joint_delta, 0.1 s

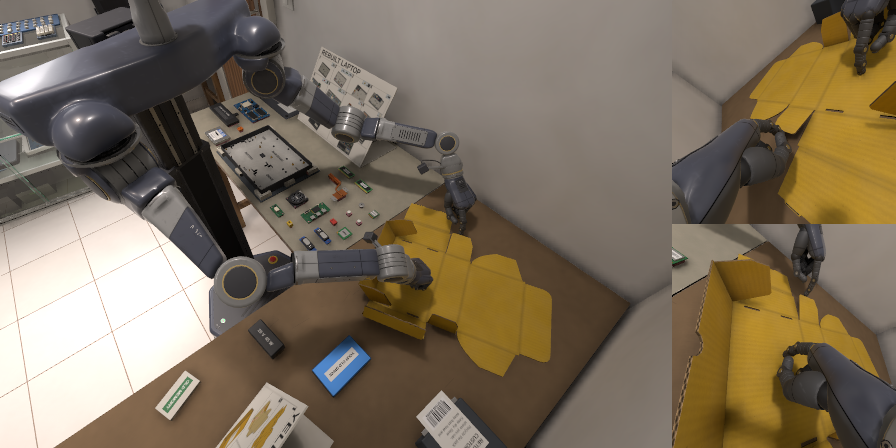R joints 1 61 -71 41 74 -52 -31, 593 59 16, -4 -7 -100, 45 89 -9, 0, tips 33 78 94, 29 110 121, 5 40 64, -10 37 59, -22 37 55. L joints 41 52 -43 44 66 -62 -52, 630 338 27, 2 -9 -100, -85 52 -6, 0, tips 33 -78 94, 25 -105 123, 5 -41 64, -10 -37 59, -22 -38 54. Torso joints 602. Base. Camera 647 -390 805, -32 53 -78, 87 50 -2

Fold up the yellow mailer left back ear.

R480504492469495488502500t500499500i499492502m500500500r500500500l500500500 L495506495533489480538500t500500500i507493498m500500500r500500500l500500500 B500500500
